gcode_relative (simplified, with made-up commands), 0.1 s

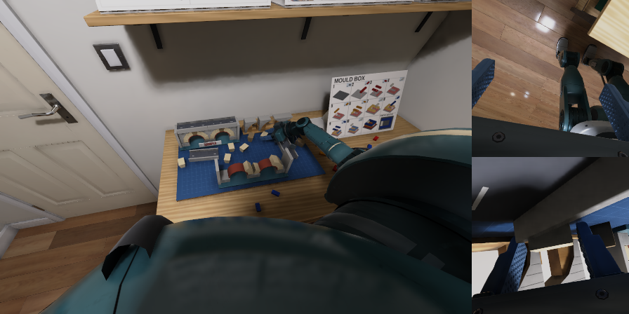R 582 -446 850, 67 41 -61, -52 85 0, 53. L 300 301 1193, 0 0 -100, 0 -100 0, 110. Base. Head -26 50. Camera 98 -34 1409, 57 -28 -77, -44 -90 0

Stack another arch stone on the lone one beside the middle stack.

T1 G91 G1 X0.4 Y0.4 Z0.0 A0.0 B0.0 C0.0 S35.2
